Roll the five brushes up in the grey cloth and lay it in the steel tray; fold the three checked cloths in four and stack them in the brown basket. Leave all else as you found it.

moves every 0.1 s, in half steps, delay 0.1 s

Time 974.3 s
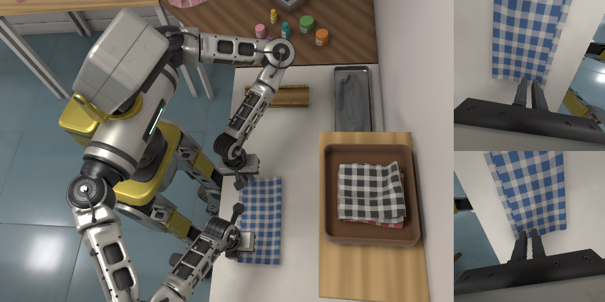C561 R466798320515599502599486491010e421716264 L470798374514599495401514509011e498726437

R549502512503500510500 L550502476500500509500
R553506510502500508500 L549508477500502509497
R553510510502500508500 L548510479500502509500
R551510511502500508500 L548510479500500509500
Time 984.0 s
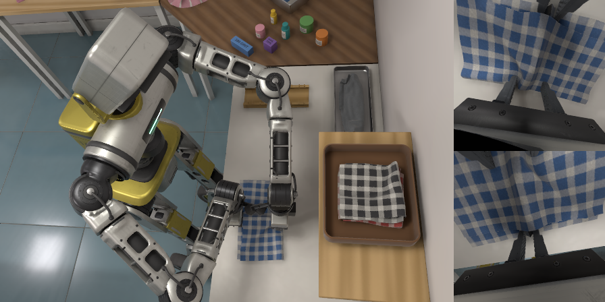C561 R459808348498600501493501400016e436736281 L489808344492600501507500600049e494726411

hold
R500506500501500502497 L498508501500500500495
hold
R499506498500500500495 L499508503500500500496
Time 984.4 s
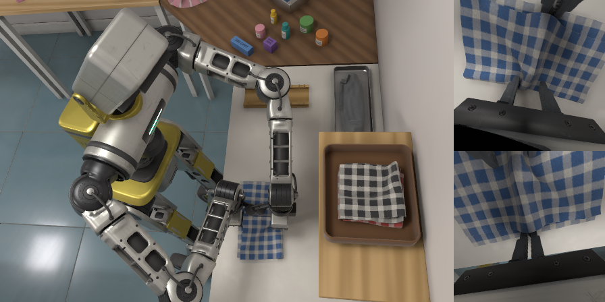C561 R459808348499600501493500400008e436736281 L489808344492600501507500600041e494726411

hold
L501508502501500502495
hold
L500508500500500500496
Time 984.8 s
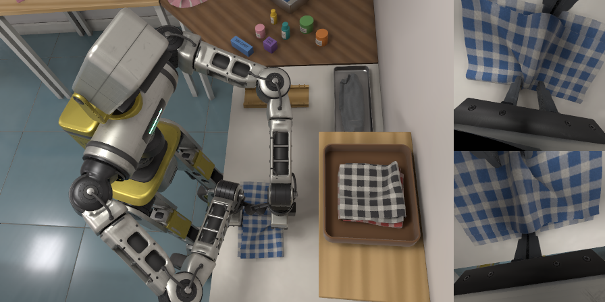C561 R459808348499600501493500400002e436736281 L489808344492600501507500600032e494726411

L500508500500500500500
L498508501500500500495
hold
L500508500501500502495
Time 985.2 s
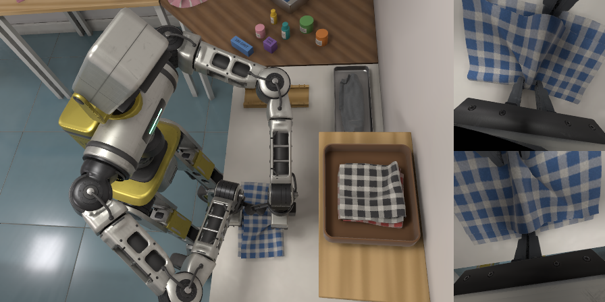C561 R459808348499600501493501400002e436736281 L489808344492600501507500600025e494726411

R499508498
L500508500500500500496
hold
R497506499 L498508501498500501494
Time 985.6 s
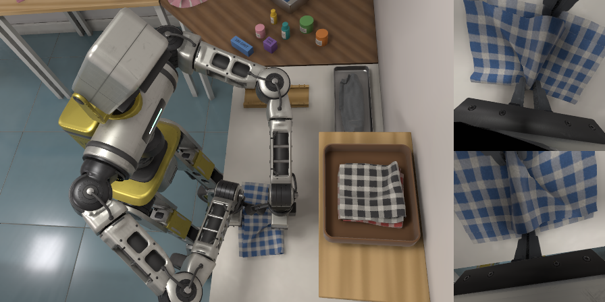C561 R459808348499600501493501400002e436736281 L490808344492600501507499600017e494726411

hold
L500508500501500502497
hold
L500508500500500500497
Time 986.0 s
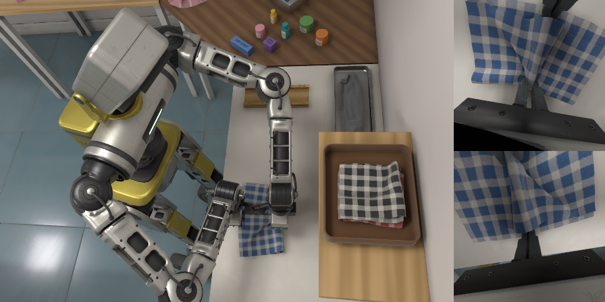C561 R459808348499600501493500400002e436736281 L490808345491600501506499600009e494726411

hold
R499508498 L498508501500500500505
R500500500500500500500 L500500500
hold
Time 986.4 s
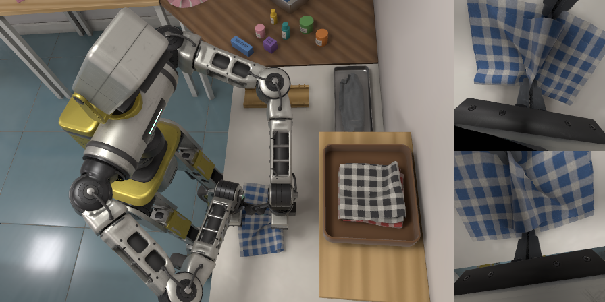C561 R459808348499600501493501400002e436736281 L490808344492600501506500600008e494726411

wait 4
R500502500 L500502500
L500504500500500500492
R500504500 L500506500
hold
hold
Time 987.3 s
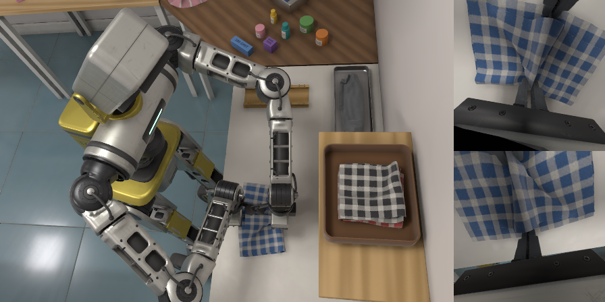C561 R459808348499600500493500400002e436736281 L490808344492600501506500600008e494727411

hold
hold
hold
hold
R500502500
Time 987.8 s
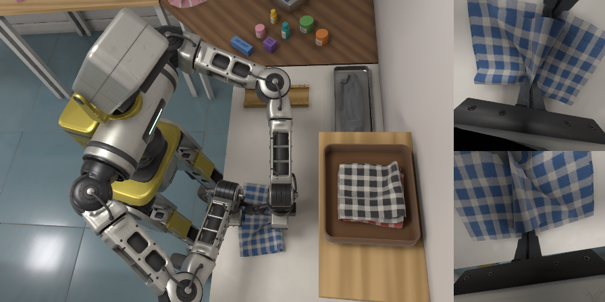C561 R459808348499600500493500400002e436736281 L490808344492600501506500600003e494727411

L500504500
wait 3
R500504500
hold
hold
R500500500 L500502500
R500496500 L500500500
R502490499 L501494502
R499484498 L499488503
R499478498501502502500 L498482501500502500500
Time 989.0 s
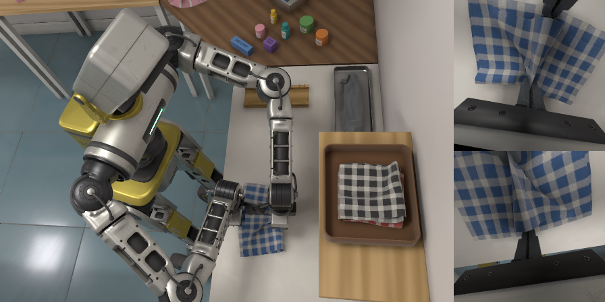C561 R459806347499600501493500400002e436736281 L490807345492600501506500600003e494726411

R500474500 L498480501
R500472500498500501500 L499478503498500501500
R497472499498498501500 L497476504
R497472499 L496474502500498500500
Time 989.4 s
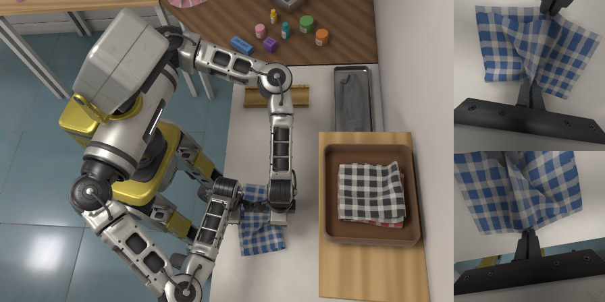C561 R458801347498600500493500400002e436734280 L489803345491600500507500600003e495724413

R495472498501498502500 L495474503
R496470500500496500500 L496476505500496500500
R496470500500494500500 L496476505500494500500
R496472497 L495474503501496502500
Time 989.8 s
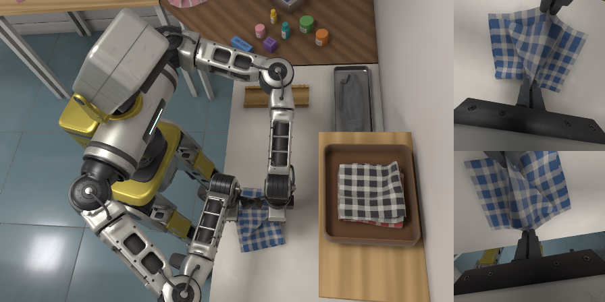C561 R457794347498600500495500400002e436731279 L488797346492600500504500600003e496721414

R496474497500496500500 L495476503501496502500
R496478500498496501500 L495480503
R498482501 L497484504500498500500
R498488501500498500500 L499490503500498500500
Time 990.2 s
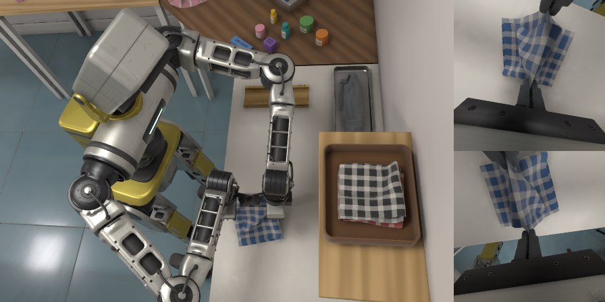C561 R457789347498600500498500400002e437728278 L487792346491600500502500600003e497719416

R499492498 L498494501
hold
R500500500 L500498500
hold
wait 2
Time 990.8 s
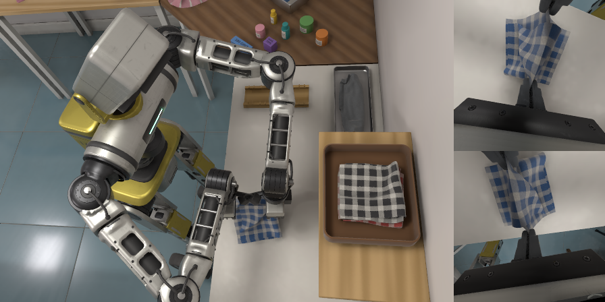C561 R456788347498600500499500400002e437727278 L487791347491600500501500600003e498718416

hold
R500498500500498500500 L498498501500498500500
R497494499500496500500 L498494501500496500500
R497490499500494500500 L497490504499494498500
R495486498500492500500 L494486506499492498500e505484509
R494480497500490500500 L493480508500490500500
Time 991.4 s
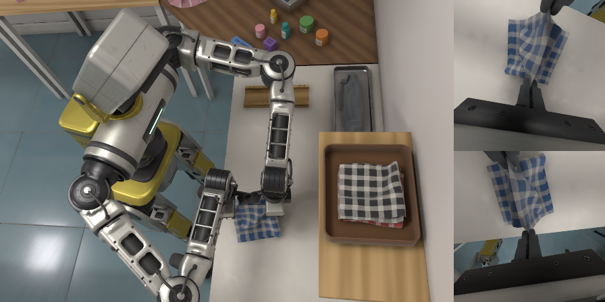C561 R456786347498600500501500400002e437727277 L487790347492600500499500600003e498717417

R494476497500488500500e503478492 L492476511500488500500
R494476497500486500500 L492474511500486500500
R492476497500484500500 L491474509500484500500
R493476495500484500500 L489476510502484499500
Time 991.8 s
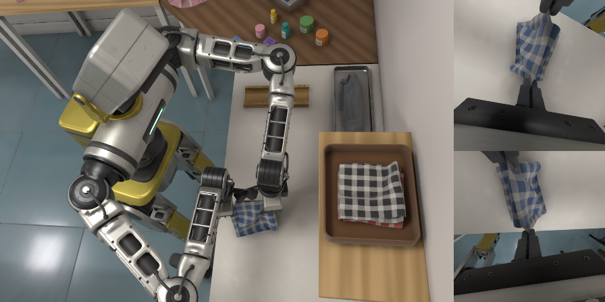C561 R455782346498600500510500401002e438723276 L485785349492600499490501599003e499714420

R495478496500484500500 L492478511502484499500
R499480494500482500500 L493480513500482500500
R499480494500482500500 L494480514500480500500
R502482495500480500500 L496482514500480500500
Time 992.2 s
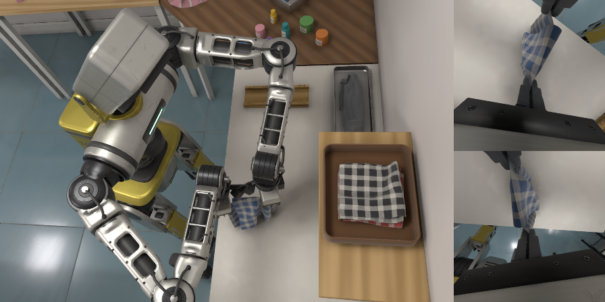C561 R454777345498600500523500403002e437720275 L483780352493600498477500597003e500711422

R503484494500480500500 L495484512499480503500
R505484493500480500500 L496484514499480503500
R503482494500478500500 L496484514501480502500
R505484493500478500500 L496484514500478500500
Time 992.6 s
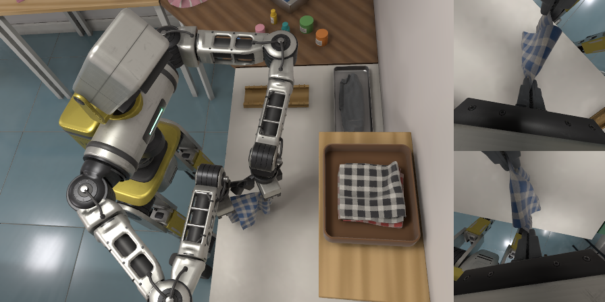C561 R454772343499600500539500408002e437716274 L482775355492600496461500592003e501709427

R505484493500480500500 L498482513498478501500
R507482492500480500500 L497482511499480503500
R507482492500480500500 L497482511499480503500
R509484491498480501500 L496482509499478503500e501486515
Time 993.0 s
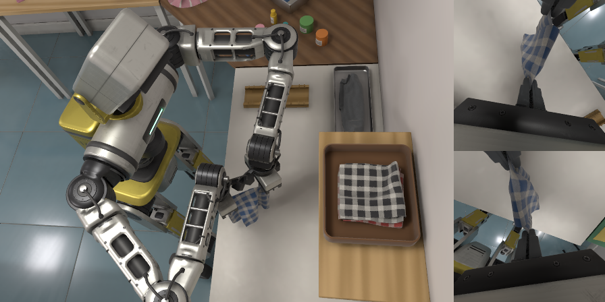C561 R456769342499600500553500415002e436713272 L481772358492600495447500585003e501708431

R509482491498478501500 L496482509499478503500
R509482491500478500500 L497484508499480503500
R509484491500482500500 L497486506498482501500
R508486494500484500500 L497486506500484500500
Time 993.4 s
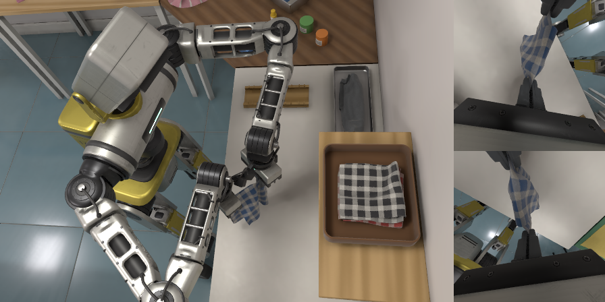C561 R457765340499600499565500424002e435711272 L480768359491599493436500577003e501706433

R507488496500486500500 L497488506501486502500
R505492497500492500500 L497492504499490503500
R503496496500494500500 L499494503498494501500
hold
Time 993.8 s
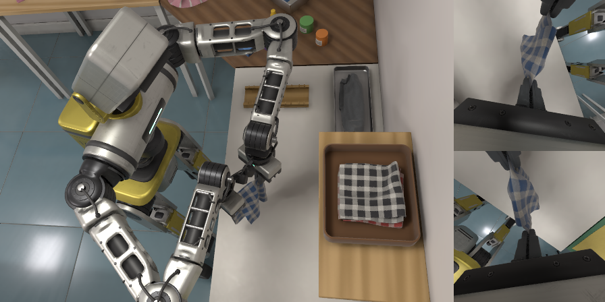C561 R459763339499600499572500430002e435709272 L480766360491599491428500570003e501705435

hold
R500500500
hold
hold
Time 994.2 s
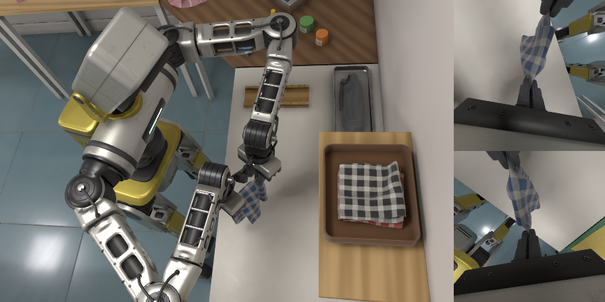C561 R459762338499600499573500432002e435709271 L480765361491599491427500569003e501704436

hold
hold
hold
R502494499500498500500 L500496500500496500500
R504488498500496500500 L500488500500494500500
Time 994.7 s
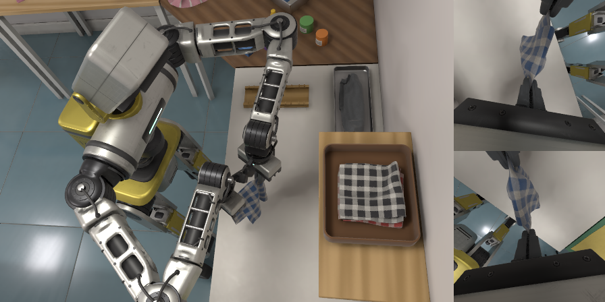C561 R459762338499600499573500432002e435709271 L480765361491599491427500569003e501704436

R505480497500494500500 L500478500500492500500
R508470494500490500500 L500470500500490500500
R511460492500486500500 L500462500500488500500
R513454491500486500500 L501454502498484501500
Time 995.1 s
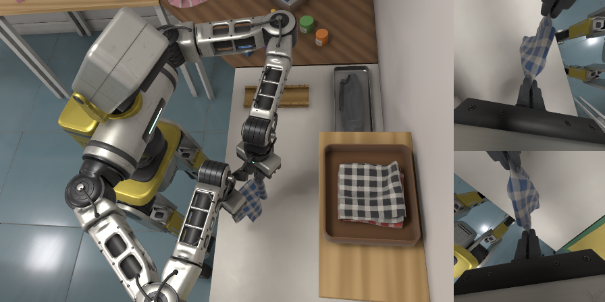C561 R460758338499600499576500435002e435707271 L480761361492599490424500565003e501702436

R515450490500484500500 L500450500498482501500
R517448489500484500500 L502448499500484500500e497466504
R519448488500484500500 L503448496500484500500
R517448489499486498500 L504448495498484501500
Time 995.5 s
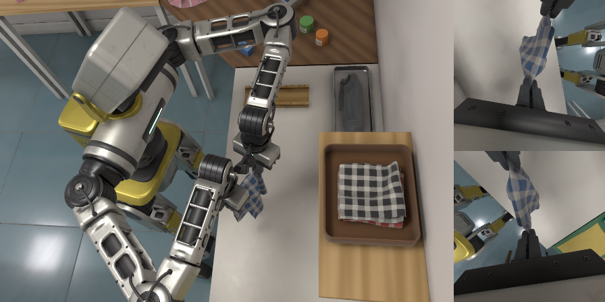C561 R463747336499600499583500445002e435702271 L480750361493599489417501555003e501696437

R519448488499486498500 L506448494498486501500
R519448488499486498500e496466500 L506448494500488500500
R519448488499488498500e495458503 L507448492499488498500
R519448488499488498500e493454504 L508448494499488498500
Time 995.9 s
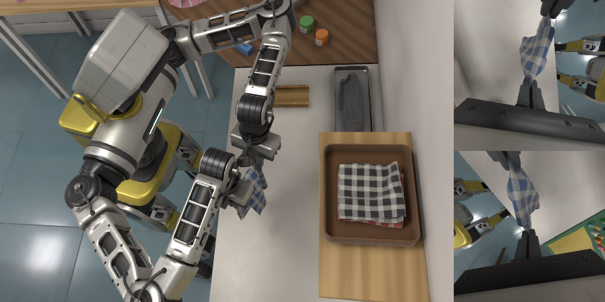C561 R467736333500600498589499454002e434696271 L481739360494599487411501546003e500691437

R521450489500488500500e491450505 L508448494497488499500
R521450489499488498500e492454506 L510450493497488499500
R520448487499488498500e495464507 L510448493500488500500
R520448487499488498500e493464508 L508448494500488500500
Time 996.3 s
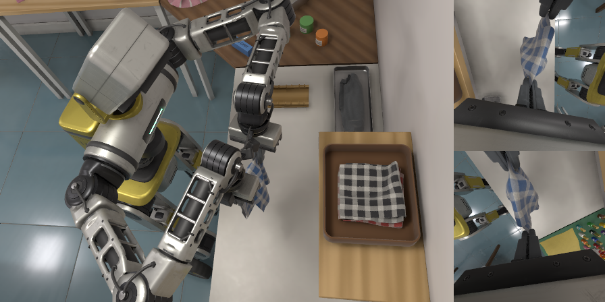C561 R472724330501600498593498462002e433686272 L483727358497599485407502538003e499685436

R521450489499488498500e491460509 L510450493499488498500
R523452488498490496500e490458512 L512452493498488496500
R527456488500490496500e493462513 L516456492498488496500
R534460487500488496500e499472514 L522458491498488496500
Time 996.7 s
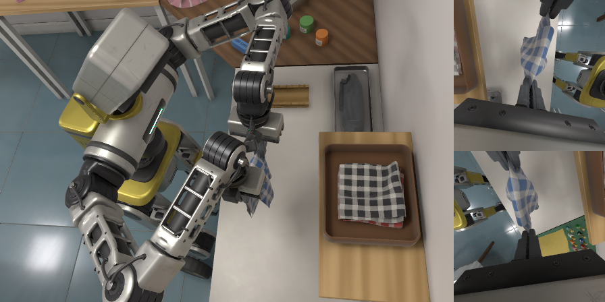C561 R476713328503600497595496470002e431677275 L485716357499599485404504529003e497679434

R539462488498488496500e503472519 L528462490498488496500
R542464489497490495500e504472520 L532466492499488494500
R545466487498490492500e506478520 L534466491498488492500
R545468487498490492500e512486519 L534468491499490494500
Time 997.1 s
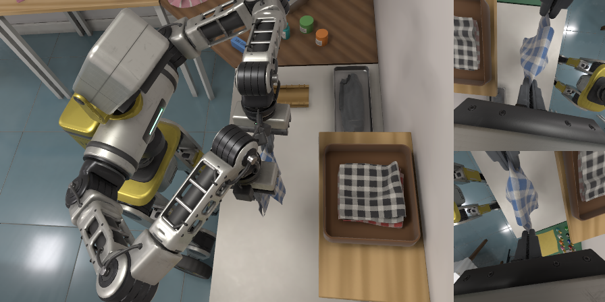C561 R484705325506600497597494479002e431671278 L491708355503599484402507521003e495675432

R545470487499490494500e515490519 L536468490499490494500
R545470490499490494500 L534470491499490494500
R537474492499492494500 L528476492499492494500
R528480494499494494500 L522480495499492494500
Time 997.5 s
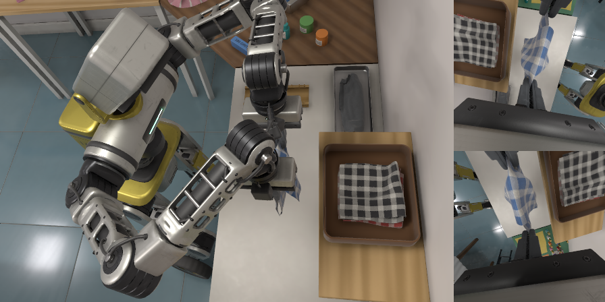C561 R495697322511599497598488487002e435668284 L499700353510598483401512513003e493670429

R521486493500496496500 L516486496
R514490497499496498500 L510490497499496498500
hold
hold
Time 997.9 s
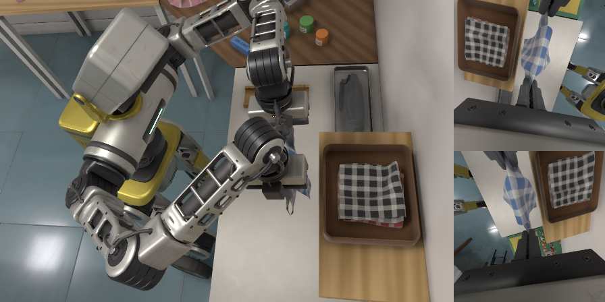C561 R499694321514599497599486490002e436667285 L502697352512598483401514509003e492669428

hold
hold
hold
hold
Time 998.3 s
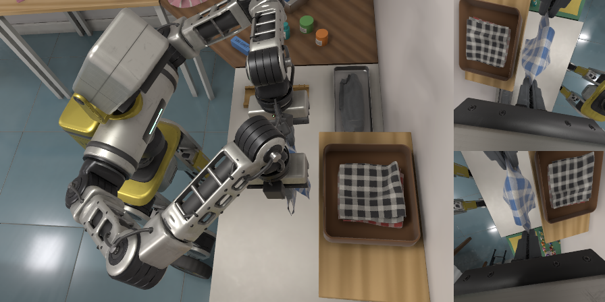C561 R499694321514599497599486490002e436667286 L502697352513598483401514509003e492669428

hold
hold
hold
hold
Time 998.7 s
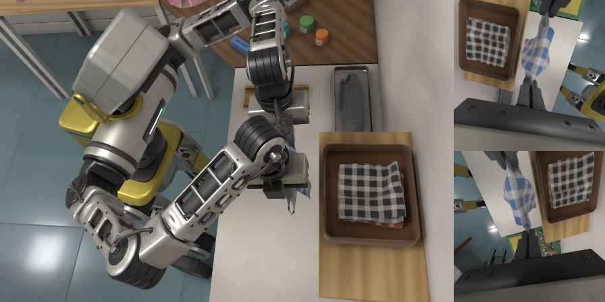C561 R499694321514599497599486490002e436667286 L502697352513598483401514509003e492669428

hold
hold
R504500498 L504500500
R508500498 L508500498
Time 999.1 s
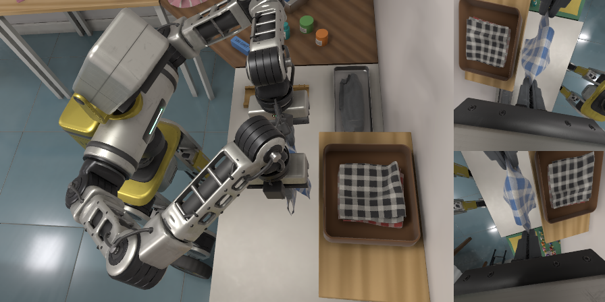C561 R499694321514599497599486490002e436667286 L502697352513598483401514509003e492669428

R513500500501500497500 L512500498
R518500500 L518500500501500497500
R524500499500500496500 L524500499500500496500
R529500498 L528502497
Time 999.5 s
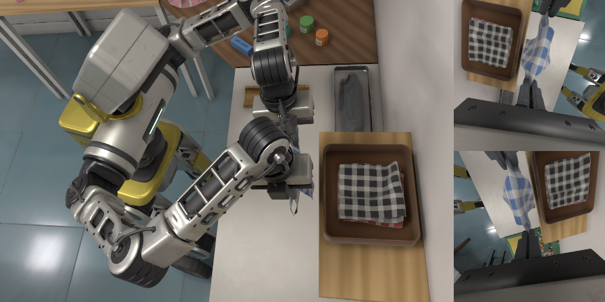C561 R502694321515599497598485490002e438667287 L505697352513598483402515509003e493670428

R530500498498500496500 L532500497498500496500
R532502497500500496500 L532500497499500494500
R532502497500500496500 L532500497e497496495
R532500497500500496500 L532500497500500496500
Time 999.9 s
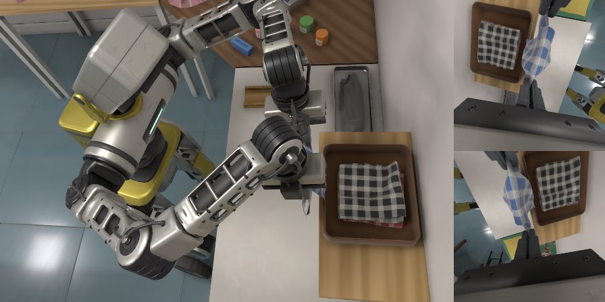C561 R508694320517598497598482490002e441668290 L511697351516597483402518509003e493671427

R532502497499498494500 L532500497499500494500
R530504498499498494500 L532504497
R530506498499500494500 L530506498500500496500
R532508497499500494500 L529506496499498494500
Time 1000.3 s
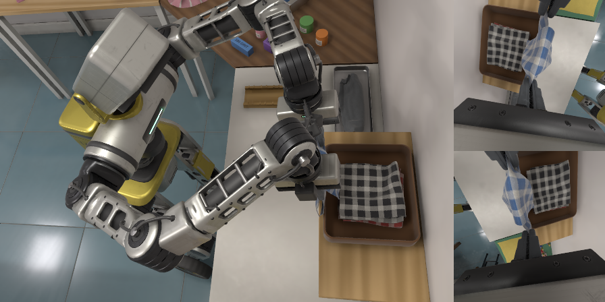C561 R515695320521598497597479491002e444669293 L518698350519597483403521509003e493671425

R532510497501498493500e510502511 L529508496498498492500
R530510498501498493500 L529510496500498491500
R530510498501498493500 L530510498501498493500
R530512498501498493500 L529510496501498493500
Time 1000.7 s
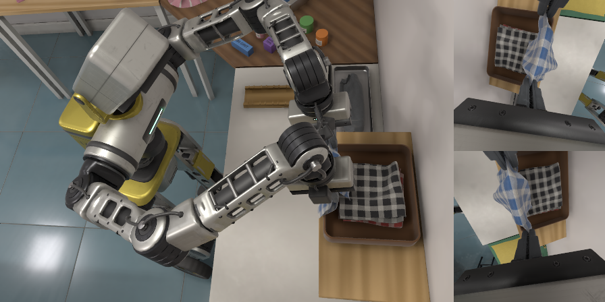C561 R522697319525597497596475491002e446670296 L525700349524596483404526509003e493672424

R530512498501498493500 L529510496499498494500
R530512498500498491500 L528510497499498494500
R529514498500498491500 L526512498500498491500
R529516498501498493500 L526514498500498491500
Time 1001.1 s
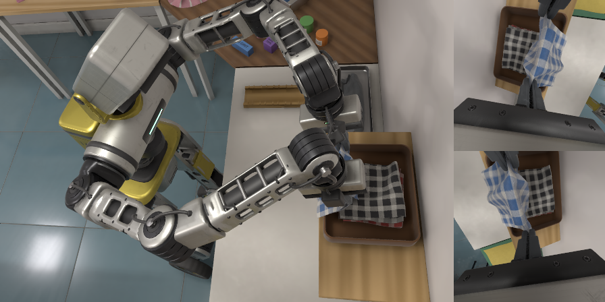C561 R529699319531595498595469493002e448672297 L531702349528594483405530507003e494673423

R528518497501498493500 L526516498501498493500
R526518498501498493500 L526516498501498493500
R526518498501498493500 L523516497500498491500
R524516499501496493500 L521514498500496491500e500500500
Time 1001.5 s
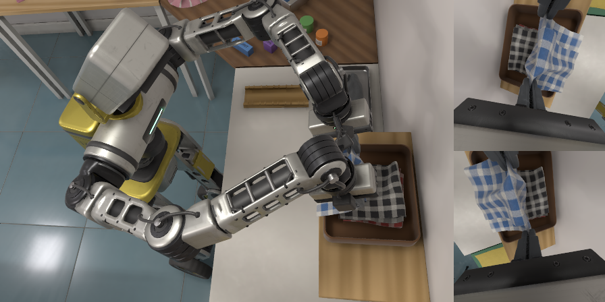C561 R535703318535594499593465494002e450675298 L537705348534593484407535506003e494675422

R520514499501496493500 L518512500
R517510498501498493500 L514508497500498496500
R512508498 L511508499
R507504501 L506504499
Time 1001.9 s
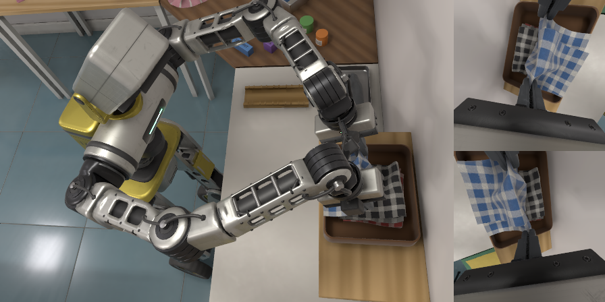C561 R540707318540591500591460496002e452678298 L541708348539591485408540505003e494676421

R503502501 L503502501499500498500
hold
hold
hold
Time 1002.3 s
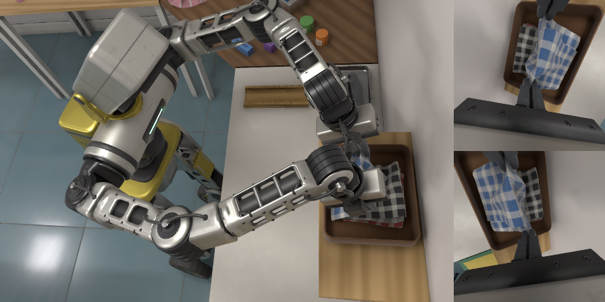C561 R540707318541591500591459496002e452678299 L542709348539591484409541505003e495676422

hold
R498496501 L500496500
R496494500 L498492501
R494488501501500502500 L494488501499500503500
R491482500499500503500 L491484500
